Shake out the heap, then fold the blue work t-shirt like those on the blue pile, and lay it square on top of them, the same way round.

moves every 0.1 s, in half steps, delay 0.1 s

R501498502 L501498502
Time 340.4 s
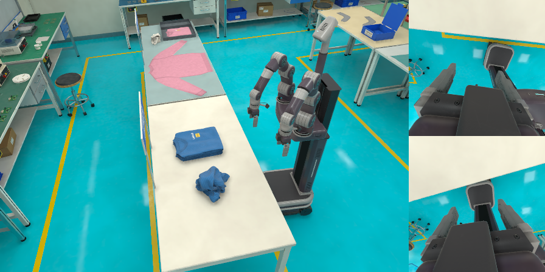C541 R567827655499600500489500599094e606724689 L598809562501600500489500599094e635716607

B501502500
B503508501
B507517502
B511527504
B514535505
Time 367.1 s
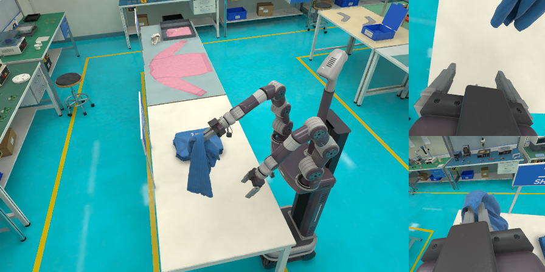C541 R477748524417538459456500590011e582718586 L536822498446584495487498599094e614722508

hold
L501502502
L496514514499504496500
L487528523498508491500
L473540532497510495500
L463546536498510501500
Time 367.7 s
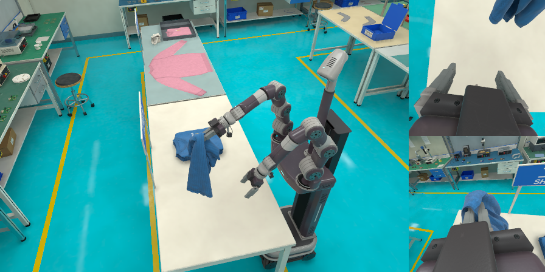C541 R477747524417537459456500590011e582718586 L535825500449586496490499599094e608722507

L463534527500508508500
L467518514498504514500
R506496500 L470510510499502518500
L465512513499504518500e477522502
L452516518502506523500e454518502
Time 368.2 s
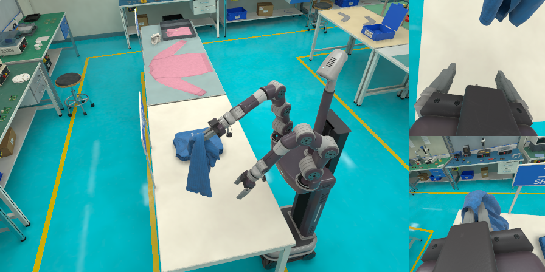C541 R477747524417537459456500590011e582718586 L526834505443582496495501600094e602732509

L442522522502508530500e437524503
L446522525501506534500e436532507
L458520526501506535500e442538509
L467518528501508535500e452544510
L472516528501508534500e458550509
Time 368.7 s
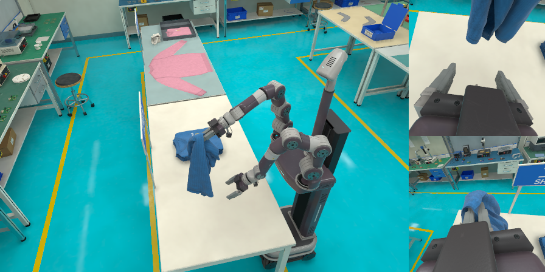C541 R477748524417538459456500590011e582717586 L512840511424565501501500600094e588740510

L477512523500506529500e466546509
L485508519500504523500
L493504511501502513500
hold
hold
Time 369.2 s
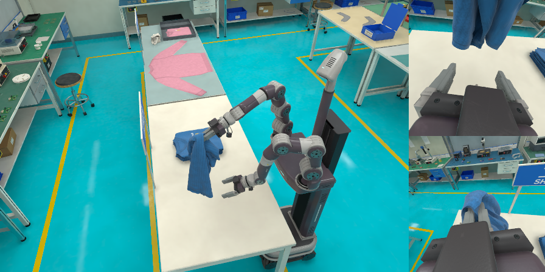C541 R477748524417538459456500590011e582718586 L506843516412548505506500600094e580750512

hold
hold
hold
hold
hold
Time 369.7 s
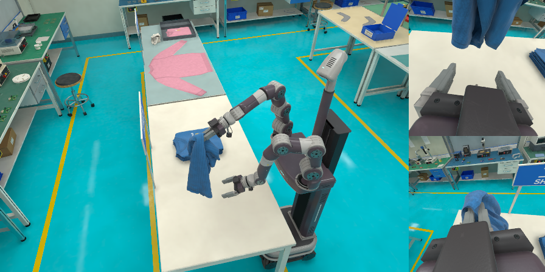C541 R477748524417538459456500590011e582718586 L506843516412547505506500600094e580750512

hold
hold
hold
hold
hold
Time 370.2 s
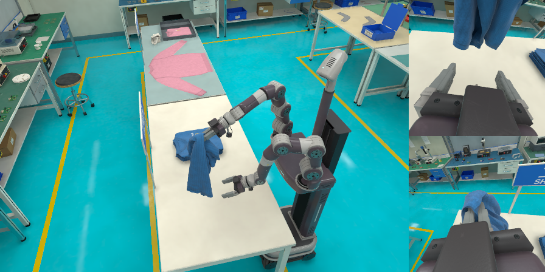C541 R477748524417537459456500590011e582718586 L506843516412547505506500600094e580750512

hold
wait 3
L493500502500500508494
L483502502500500515483
L473506501502500523500
L468506502503500528490
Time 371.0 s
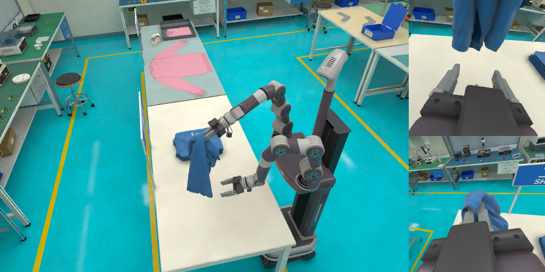C541 R477748524417538459456500590011e582718586 L504844516409541505506500600077e578753512

L466508503502500530500
L466508503502500532489
L468506502502500532500
L470506502502500530494
L475504501501500525500
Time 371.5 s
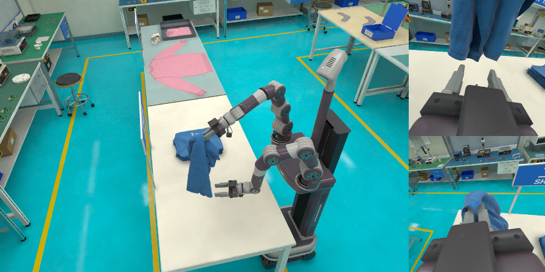C541 R477748524417537459456500590011e582718586 L494846516401515506506500600050e570769512

L481502501501500519500
L491500502501500511500
hold
hold
hold
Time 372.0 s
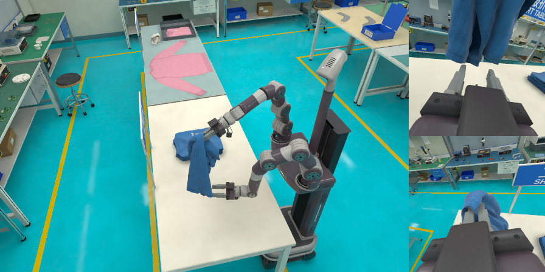C541 R477748524417538459456500590011e582718586 L490847517400504506506499600050e567778513

hold
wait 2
L492498500
L479496502500500500496
L468496504
L459496505498500499494
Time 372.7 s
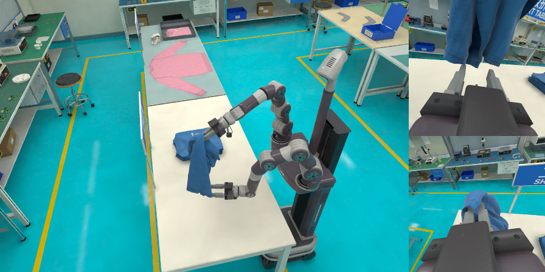C541 R477748524417537459456500590011e582718586 L487847517400504506506499600046e566779513

L455494504
L455492504500500500497
L455492504
L457494505500500500497
L465496505
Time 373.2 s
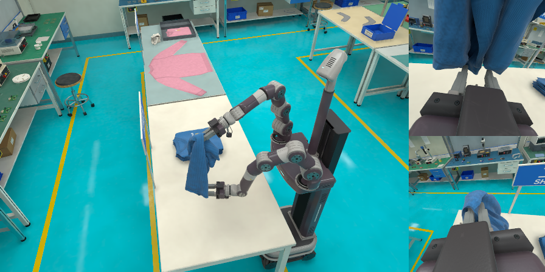C541 R477748524417537459456500590011e582718586 L474846518400503506506500600038e562781513

L476496504
L487496501
hold
L502496501
L504496501500500500503
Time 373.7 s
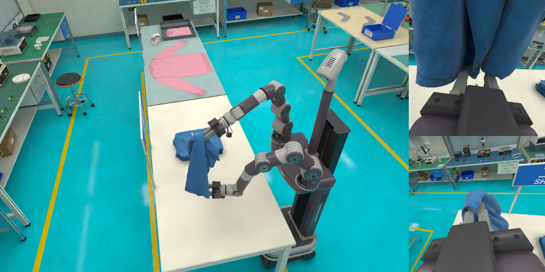C541 R477748524417538459456500590011e582718586 L470846518400504506506500600038e560783513

hold
L502498501
L502498501500500500497
L502498501
hold
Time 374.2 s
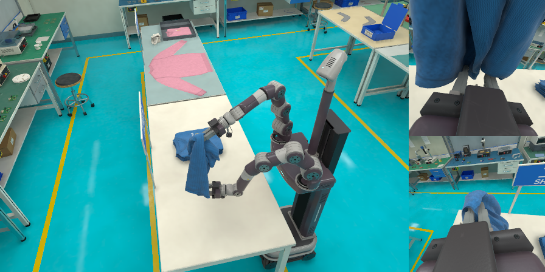C541 R477748524417538459456500590011e582718586 L470846518400504506506500600038e560782513

hold
hold
hold
L502498501500500500503
hold
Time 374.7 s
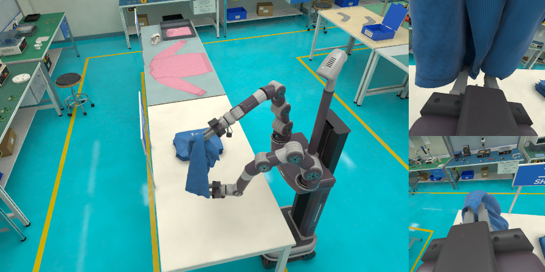C541 R477748524417538459456500590011e582718586 L470846518400504506506500600038e560782513

hold
L502498501500500500497
hold
hold
hold
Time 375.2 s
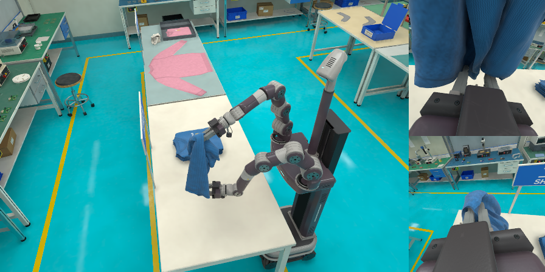C541 R477748524417538459456500590011e582718586 L470846518400504506506500600038e560782513

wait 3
L510502501501494504504
L521506499500486506509
L531512500500478508500
L535516499500472508512
L534514499499470510500
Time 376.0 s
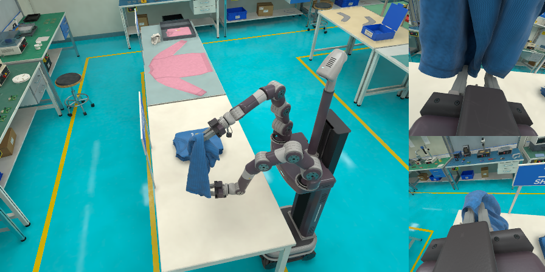C541 R477748524417538459456500590011e582718586 L474848518400500494494500600050e561785517

L525510499499470510500
L515506500498468506500
L508502502499468504503
L505500504499468504500
L505500505499468504500
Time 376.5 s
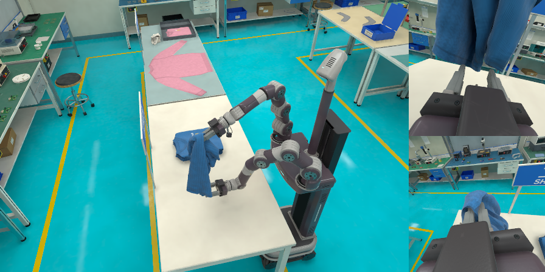C541 R477748524417538459456500590011e582718586 L478850518406493467467500594053e562791528

L504498507499468502500
L506498508499468502503
L506500508499468504500
L506500508497468503500
L506498510497470503500
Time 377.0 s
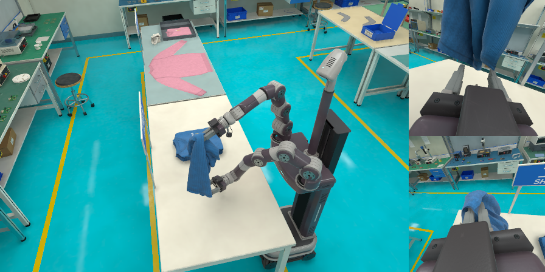C541 R477748524417538459456500590011e582718586 L479850520420490441441501580056e562798538

L505498512499470502503
L507498512499470502500
L507498512499470504500
L506498510499474504500
L506500508499482502500
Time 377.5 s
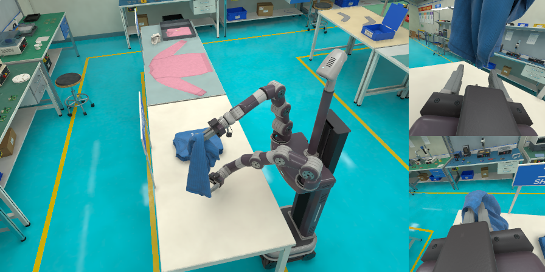C541 R477748524417538459456500590011e582718586 L480850523440487421420500561059e560811544

L505498504500490500500
hold
hold
hold
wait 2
L503498497
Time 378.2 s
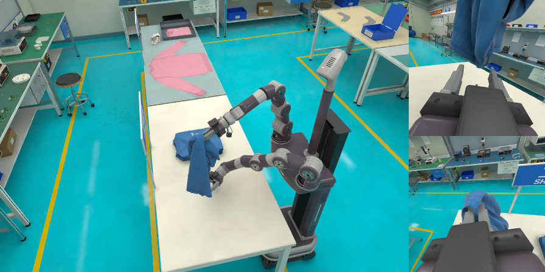C541 R477748524417537459456500590011e582718586 L480850524445487417417500555059e560817545

hold
hold
hold
L494494492
L488492484500500500494
L480488476
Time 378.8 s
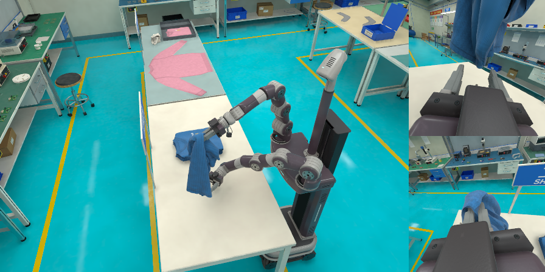C541 R477748524417537459456500590011e582718586 L480850523445487417417500555059e560816545

L475484470499500502495
L472482467
L473486470
L478486473500502500500
L484490481
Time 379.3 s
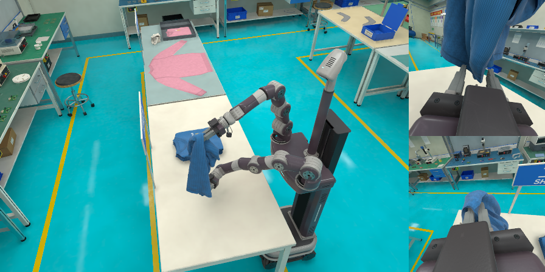C541 R477748524417538459456500590011e582718586 L473847515446486417416500555048e557817540

L492494490
L501496496500500500497
L504498499500500500497
hold
L502498501
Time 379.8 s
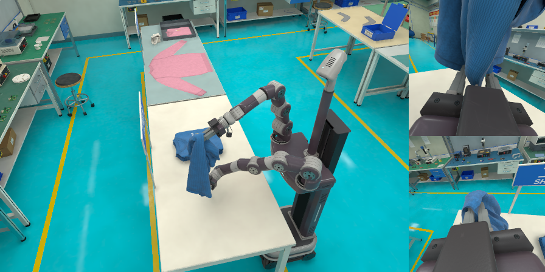C541 R477748524417537459456500590011e582718586 L470846513445486418417500556045e556816539

hold
hold
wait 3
L502496499500500500478
hold
hold
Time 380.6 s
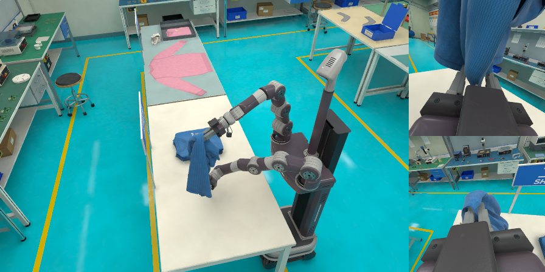C541 R477748524417537459456500590011e582718586 L470846513445486418417500556045e556817539

hold
hold
hold
hold
hold
L504498499500500500490
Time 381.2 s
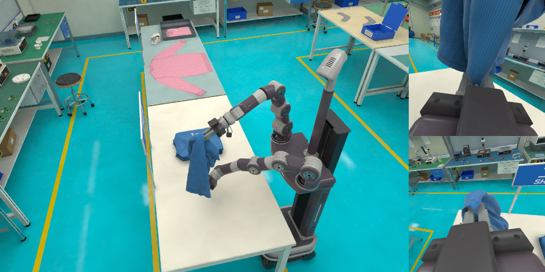C541 R477748524417537459456500590011e582718586 L470846513445486418417500556023e556816539

L504498499500500500490
L502498499500500500493
L502498501500500500493
hold
hold
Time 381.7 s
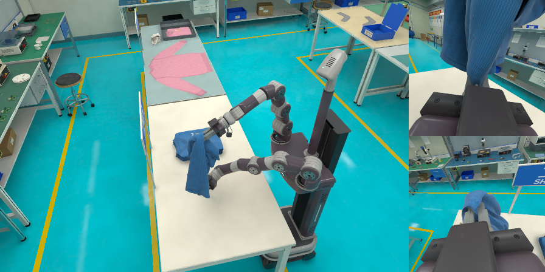C541 R477748524417538459456500590011e582718586 L470846513445486418417500556007e556816539

hold
hold
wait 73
R505498505 L506486487500508500500
R505500512501500498500 L507474473502516499500
R508502517501500496500 L511458459505522497500
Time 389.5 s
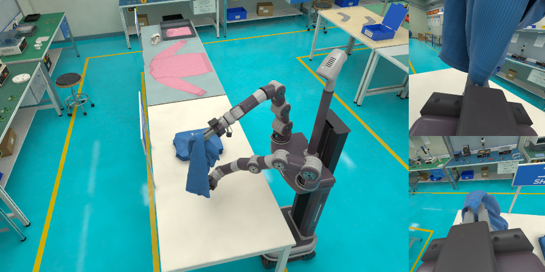C541 R477748525417538459456500590011e582718586 L471845511442486420419500559007e556813538

R509504521503498497500 L516452450505528495500
R508504523503498497500 L517448447506532493500
R506504522503500497500e501500504 L516448448506532493500e530400442
R506506522502500494500 L515446452505530495500
R506506522502500494500 L516446457504530495500
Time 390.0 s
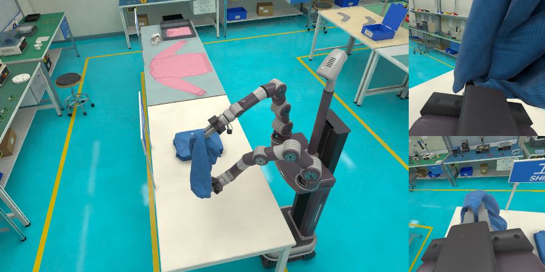C541 R478750531419542460455500590011e584717589 L474832499421494438438500579007e560784527

R507508521504500495500 L516446463492524492500
R507514519504502495500 L515444469480516488500
R507516519504502493500 L514440473475512487500
R507516521502502492500 L514442473473512486500
R507516521502502492500 L514440473470512488500
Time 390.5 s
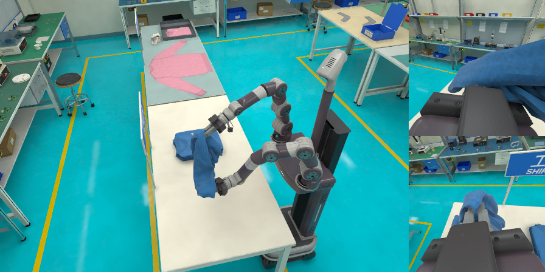C541 R479753536421548462456500590011e585716591 L478818490411496455455516588007e569765515

R507518519504502493500 L513442475472512488500
R508518517504502493500 L513440475472512488500
R506520516504502493500 L513442477473512486500
R505520518504502493500 L512442478473510486500
R507520521504502493500 L512440478472510488500
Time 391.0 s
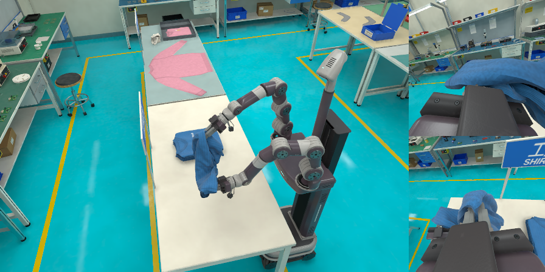C541 R480759541424554465458500591011e585716592 L481804484406498466469544584007e578752507

R507520521502502492500 L514440481470512488500
R507524519502502492500 L515438483471512486500
R507526519504502493500 L514436487473512486500
R509528519504502493510 L513436489473512486500
R511536522505502491500e499500502 L514428494470508490500e534452497
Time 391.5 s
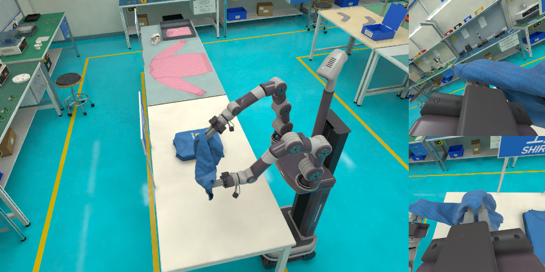C541 R481766546427560468460500592011e585716592 L484788479403502477484567572007e589740503

R513546522506502487524e496502501 L515420500469502493500e531448502
R514554525506502485500e496502499 L514414502468500495500e531450507
R514560525506502485521e494504500 L514412504468500497500e533452507
R516562523506504485500e486506498 L514408502468500497500e535454508
R516562523506504485512e485506496 L516410502468500497500e537460508
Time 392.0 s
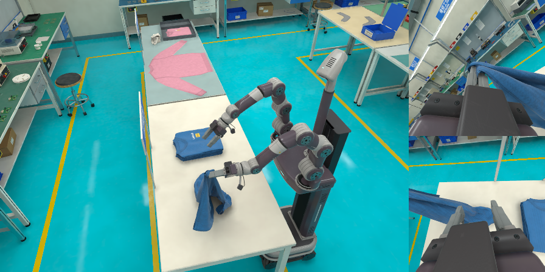C541 R484780552434570473462500592063e583717593 L487767479402502479491586550007e598727504

R515554521506502487500e486506498 L514422502474500497500e533470507
R512540516505502491500e488506497 L510442503480500499500e524478504
R508520508e494502498 L506468502
R503506503501500498500e498500499
Re498500499
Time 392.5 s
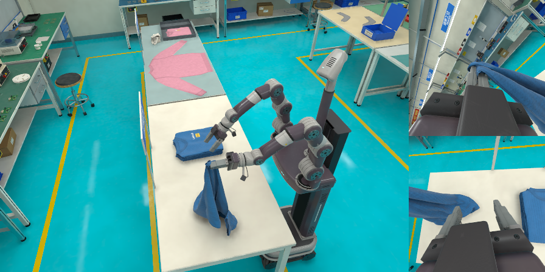C541 R486790556440576477464500593075e580718592 L489752479402500479493594534007e606719505

hold
hold
hold
L503496503
hold
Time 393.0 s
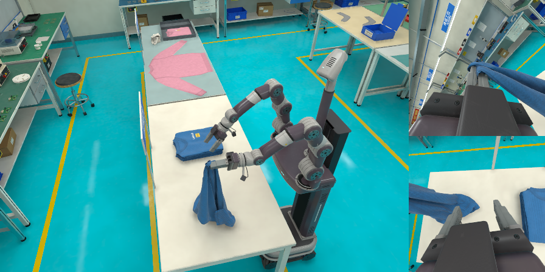C541 R486790556440576476463500593075e580718592 L489752479402500478493594534007e606719505

hold
hold
hold
hold
L503498503498500499500
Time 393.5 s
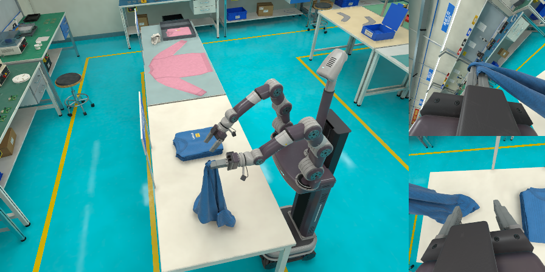C541 R486790556440576476463500593075e580718592 L489752480402500478493594534007e606719505

hold
hold
L502498501
hold
hold
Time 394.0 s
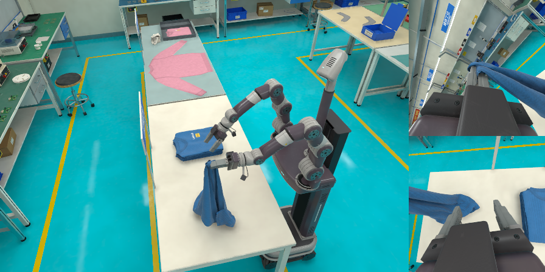C541 R486790556440576476463500593075e580718592 L489752480402500479493594533007e606719505

hold
hold
hold
hold
hold
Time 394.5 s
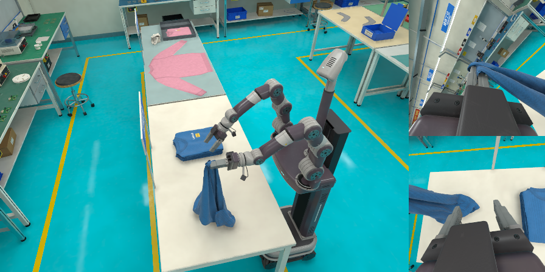C541 R486790556440576476463500593075e580718592 L489752480402500478493594533007e606719505

hold
R509504506 L502476509496502501500
R515510514501502498504 L500450516491504502500
R521516522501504496500 L499426525487504503500
R526522526502504494500 L500412529483504502500
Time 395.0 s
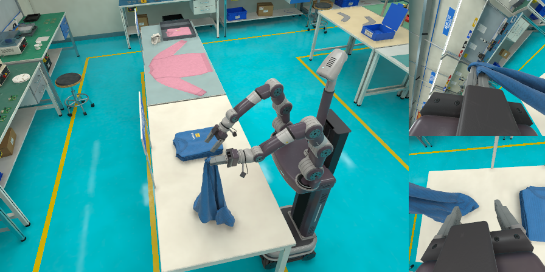C541 R488792557441577477464500593079e580718592 L489746482402499480493595529007e608719506

R528522526501504496500 L499404533481506503500
R526524526501504496505 L499402533481506503500
R524524525504504495500 L498402531481506503500
R522524525504504495503 L500402529481506503500
R521524522501504496500 L505402528484506504500
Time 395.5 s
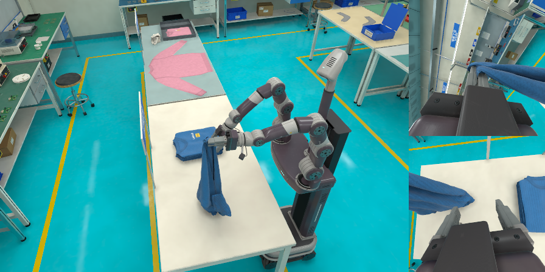C541 R494799564443580481468500595087e583717594 L487721490401494486492599513007e613716508

R519522522501504496503 L509402527489504503500
R516520519501502496500 L513402526491504504500
R514522518501502496503 L517402528490504506500
R514522518501504496500 L520402526490506506500
R514522516 L520404524493504504500
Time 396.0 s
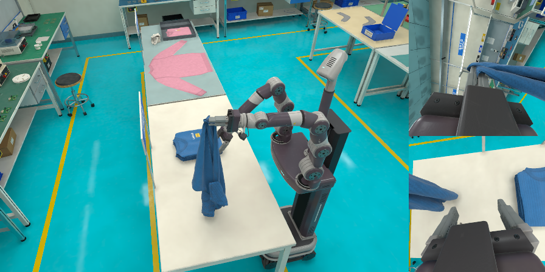C541 R498805569445582483470500595093e583718595 L489696496401490491490599502007e615714508

R516524517501504496500 L525402523494504507500
R518526519501504496500 L527404522498504508500
R519528522501504496500 L531404523500504508500
R517528521501504496500 L533410522500504506500
R516524517 L530424519498504506500
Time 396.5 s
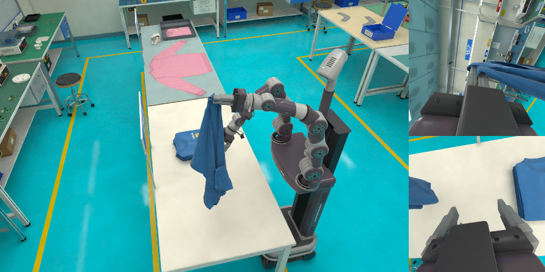C541 R502813574448584485474501596093e582718595 L495671502401485494485599500007e613714509

R513518514502502499500 L523442513
R508508508 L515468506
L508486502
L502496501501500502500
hold
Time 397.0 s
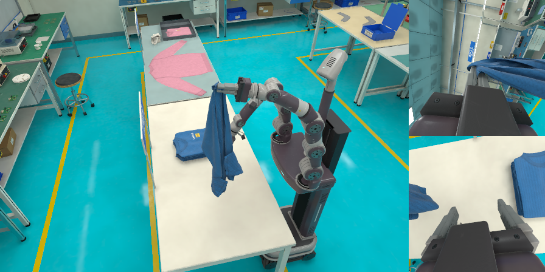C541 R503816576448585487475500597093e581719596 L499661504401483496484599499007e610714509

hold
hold
hold
hold
R502496501 L504496501
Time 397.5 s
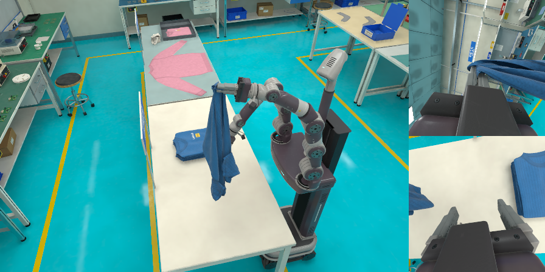C541 R503816576448585487475500597093e581719596 L498661504402483496483599500007e610714509

R502488501e500490500 L504488501e502488501
R502472501e500474500 L504472501e502472501
R504456501e500458500 L504456499e500460500
R504446499e504452501 L506444500e492458500
R502444499e506454502 L504444501e490458499
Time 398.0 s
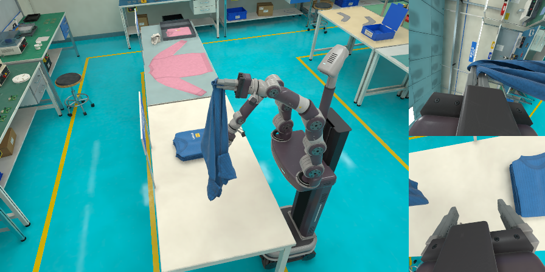C541 R503809576448585487475500597093e581714596 L499654504402483496483599500007e609709509

R502450501e504456501 L504450501e494458500
R502456501e500458500 L504454501e500458500
R502460501e498460499 L504458501e502458501
R502458501e498458499 L504458501e502458501
R504456501e500458500 L504456499e500458500
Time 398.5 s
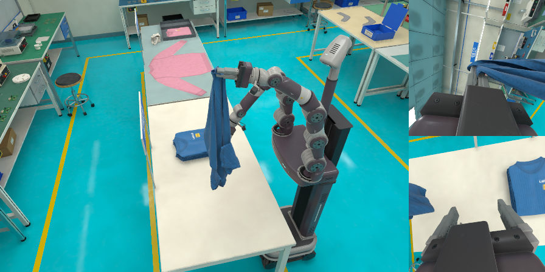C541 R503797576448585487475500597093e582702596 L499642504402483496483599500007e608698509

R504464501e496460499 L504462499e506456500
R502478501e490470497 L504476501e515462500
hold
hold
hold
